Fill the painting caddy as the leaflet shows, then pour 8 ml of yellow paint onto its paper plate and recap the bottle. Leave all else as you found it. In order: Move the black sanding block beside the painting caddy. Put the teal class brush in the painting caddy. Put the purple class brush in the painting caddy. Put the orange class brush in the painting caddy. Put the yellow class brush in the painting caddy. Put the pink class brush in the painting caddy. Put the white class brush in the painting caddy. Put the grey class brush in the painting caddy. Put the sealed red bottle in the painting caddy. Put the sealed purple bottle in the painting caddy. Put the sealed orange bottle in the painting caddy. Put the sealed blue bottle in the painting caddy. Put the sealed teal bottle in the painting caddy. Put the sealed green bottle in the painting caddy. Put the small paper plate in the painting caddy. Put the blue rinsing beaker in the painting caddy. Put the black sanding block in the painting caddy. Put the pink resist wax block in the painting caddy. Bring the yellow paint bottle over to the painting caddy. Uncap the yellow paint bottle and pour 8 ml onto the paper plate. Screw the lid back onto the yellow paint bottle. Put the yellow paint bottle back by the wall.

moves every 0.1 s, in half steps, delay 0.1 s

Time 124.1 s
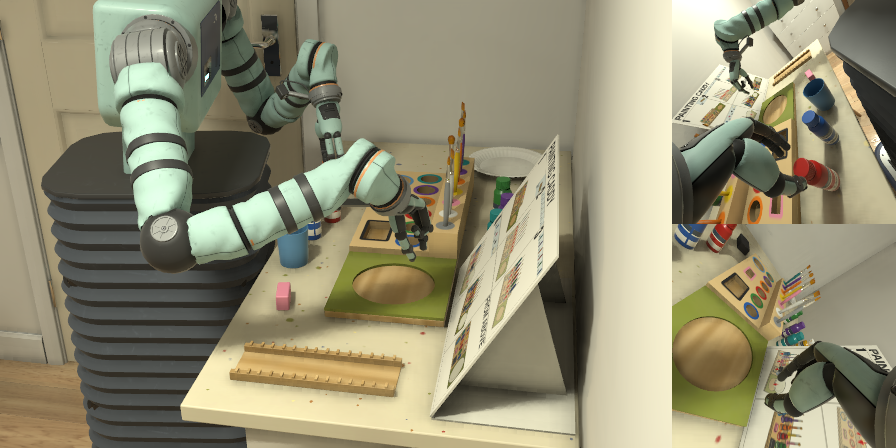C526 R524665560518598495558494581012t513522604i513556606m505536562e436640529 L491665653500600500471500596039t513486605i517435605m503435605e455664726

R496496462507514522500
R496498472505512516500
hold
R496496498
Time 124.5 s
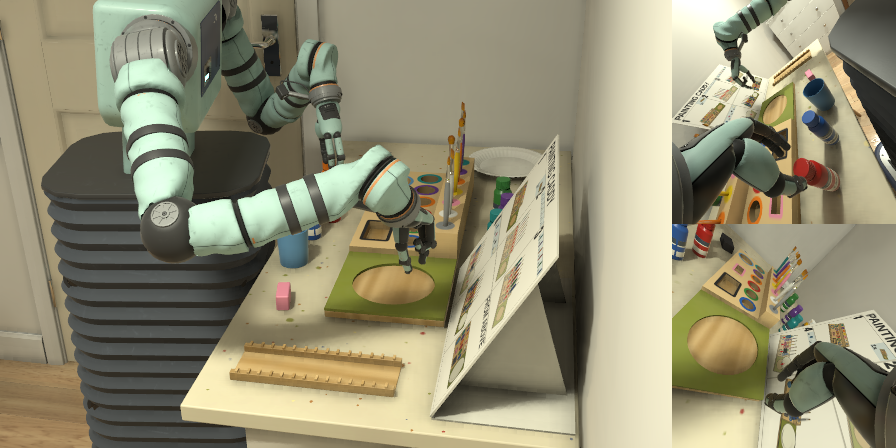C526 R523665551501600500568499574012t513522604i513556606m505536562e438635525 L491665653500600500470500596039t513486605i517435605m503435605e455664726

hold
R498496502
hold
hold
hold
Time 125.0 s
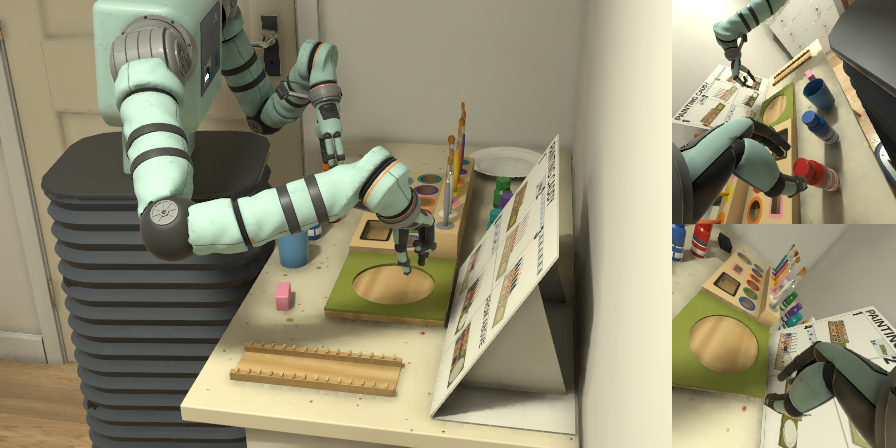C526 R523665550500600500568500573012t513522604i513556606m505536562e437634525 L491665653500600500470500596039t513486605i517435605m503435605e455664726

R498496504
hold
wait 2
L498510502
L498524500500502502500
